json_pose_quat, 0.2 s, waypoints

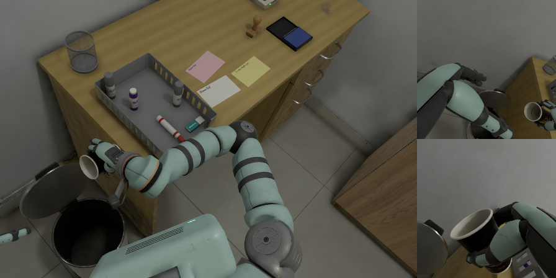R 619 -112 800, 38 11 -92, 92 -3 38, 48, tips 13 9 105, 18 70 106, 3 70 105. L 538 116 984, 18 -80 -58, -85 -42 32, 81, tips 13 10 103, 18 -89 104, 3 -89 105. Camera 241 57 1583, 27 -46 -85, -70 -69 15
{"right": {"position": [0.619, -0.112, 0.800], "rotation": [0.098, 0.695, 0.690, 0.178], "gripper": 0.048, "thumb": [0.013, 0.009, 0.105], "index": [0.018, 0.070, 0.106], "middle": [0.003, 0.070, 0.105]}, "left": {"position": [0.538, 0.116, 0.984], "rotation": [0.353, 0.790, -0.403, 0.296], "gripper": 0.081, "thumb": [0.013, 0.010, 0.103], "index": [0.018, -0.089, 0.104], "middle": [0.003, -0.089, 0.105]}}

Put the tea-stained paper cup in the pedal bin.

{"right": {"position": [0.605, -0.092, 0.751], "rotation": [0.092, 0.667, 0.716, 0.185], "gripper": 0.034, "thumb": [0.013, 0.015, 0.105], "index": [0.018, 0.066, 0.106], "middle": [0.003, 0.069, 0.105]}, "left": {"position": [0.539, 0.116, 0.984]}}
